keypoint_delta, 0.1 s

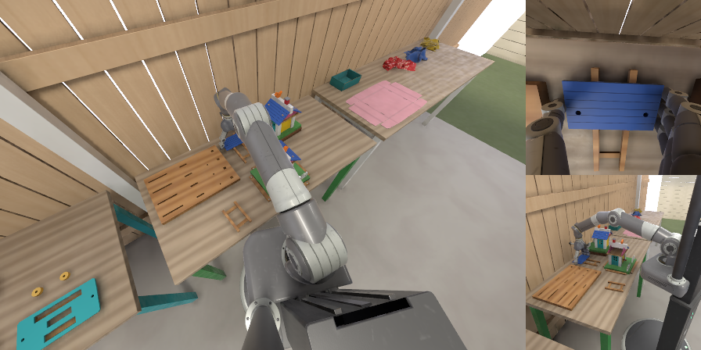R -173 788 758, 3 100 2, 82 -3 58, 152, tips 0 -91 176, 30 86 178, 0 87 178, -30 86 178. Base. Camera 813, 0 84 54, 100 0 0

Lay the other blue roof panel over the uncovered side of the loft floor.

R501488496514501508490500495t500506502i500497501m500497501r500497501 B500500500
